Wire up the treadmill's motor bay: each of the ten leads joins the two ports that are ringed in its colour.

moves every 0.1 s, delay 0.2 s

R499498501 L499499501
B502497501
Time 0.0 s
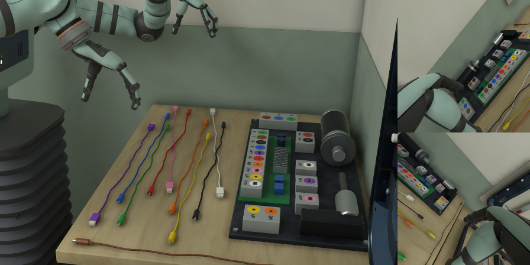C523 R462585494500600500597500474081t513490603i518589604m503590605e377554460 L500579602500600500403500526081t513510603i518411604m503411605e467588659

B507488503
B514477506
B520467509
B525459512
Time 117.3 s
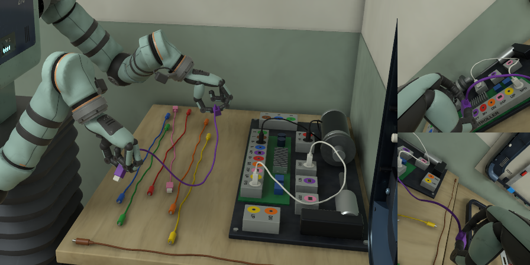C523 R469616484502599513585505447005t515526590i515550592m505538553e400627487 L515615557530595486405529491005t515474591i515450592m506463553e450612622

R515504512507495496500e502495467 L510498505490484496500
R516504513507495496500e503493468 L510498505490484496500
R517505514508495496500e503494477 L510498504491485496500
R518507514508495496500e503496487 L511497505491485496500
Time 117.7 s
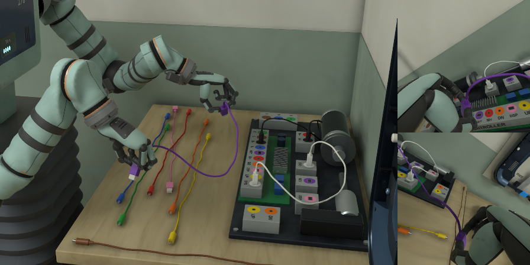C523 R476618490506597523589505454005t515526590i515550592m505538553e401625474 L520615558539590480411530465005t515474591i515450592m506463553e447615617

R518507515507495496500e503497493 L512497506490485496500
R518507515507495496500e504497495 L512497506490484495500
R518508515508495496500 L512497505490484495500e502499487
R518509515508496496500 L512498505490485496500e507496491
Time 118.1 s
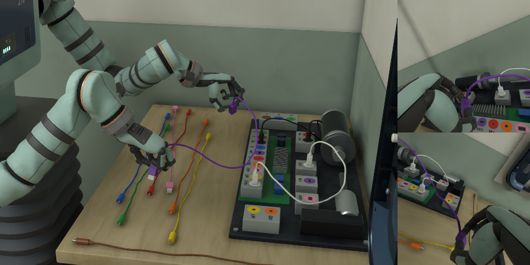C523 R484621496509593534592506461005t515526590i515550592m505538553e403624471 L526614561549584477424528441005t515474591i515450592m506463553e446616611

R518508514507496496500 L512501505490485496500e506496491
R517507514507495496500 L512504505490485496500
R516506513507495496500 L511510505490484496500
R514506512507495496500 L510515505490484496500
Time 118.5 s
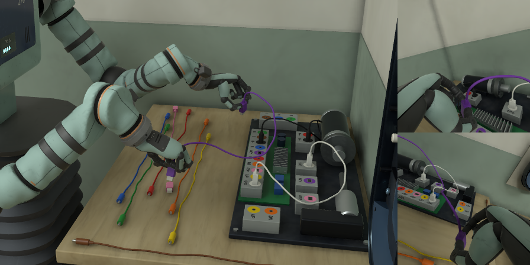C523 R492626503511589545595505468005t515526590i515550592m505538553e405623470 L532615563559577478442522422005t515474591i515450592m506463553e448615606

R513504511507495496500 L510518504490485496500
R511502509507495496500 L509519503490485496500
R509501508508496496500 L508518504491485496500
R507503506507496496500 L507517503491486497500
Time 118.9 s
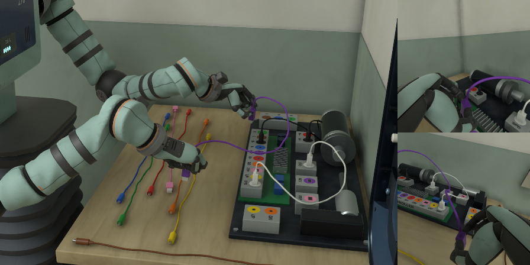C523 R499628508511583555597503476005t515526590i515550592m505538553e407623471 L537622565568571481463511408005t515474591i515450592m506463553e447615599

R504509504507496496500 L506525503493489498500
R502514501506496497500 L505531503496493498500
R500510500504498498500 L502521502498497499500
L500506501
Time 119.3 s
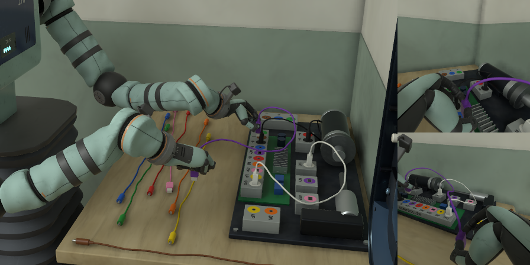C523 R502631511511575565598500482005t515526590i515550592m505538553e405623470 L541633566574566487482501402005t515474591i515450592m506463553e447614594

R499499501
hold
hold
hold
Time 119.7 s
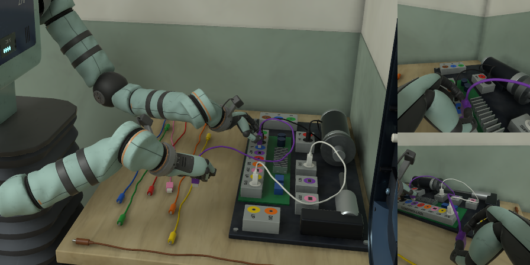C523 R502633511512574567599499483005t515526590i515550592m505538553e405623470 L542636566575565487483500401005t515474591i515450592m506463553e447614594

hold
hold
L500503500502498501500
L501507500503497503500
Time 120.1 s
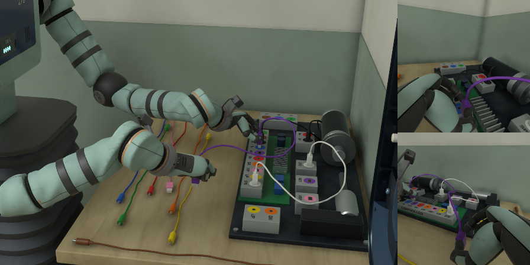C523 R502633511512574567599499483005t515526590i515550592m505538553e405623470 L542636566575565487483500401005t515474591i515450592m506463553e447614594

L500506500502498502500
L499505500
L499503501
L499502501
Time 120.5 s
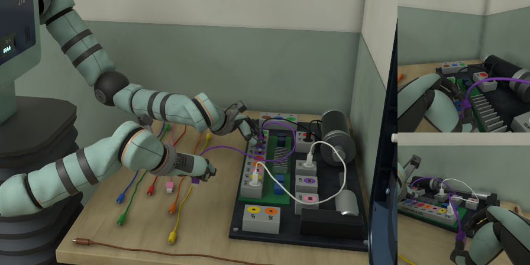C523 R502633511512574567599499483005t515526590i515550592m505538553e405623470 L542639566573567491486503401005t515474591i515450592m506463553e448613591

L499501501
L499501500
hold
hold
